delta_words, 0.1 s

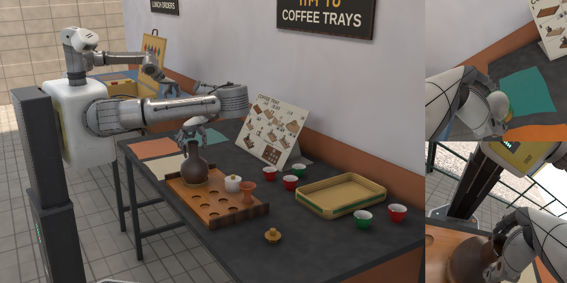R -107 644 1623, 0 100 5, -100 0 -4, 71, tips 12 7 134, 26 95 135, 7 95 135, -11 44 71. L -237 585 2147, 1 100 0, -70 1 -71, 49, tips 13 -17 134, 26 -82 135, 6 -83 135, -11 -47 60. Base. Camera 828, -1 36 93, 100 4 0

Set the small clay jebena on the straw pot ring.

R up 4 away 1 close 1t500499500i500500500m500500500r500500501 L right 0 tipaway 0 close 14t503490499i499504499m500506498r500500500 B500500500
